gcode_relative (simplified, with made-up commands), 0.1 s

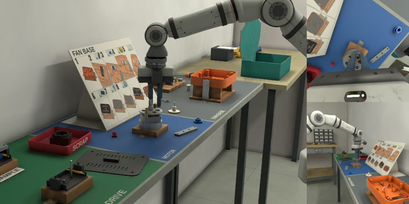R 572 417 91, 0 0 -100, -65 -76 0, 15. Camera -414 1533 498, 64 -72 -26, -74 -67 2

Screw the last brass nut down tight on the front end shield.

G91 G1 X0.0 Y0.0 Z0.0 A0.0 B0.0 C9.1 S15.5
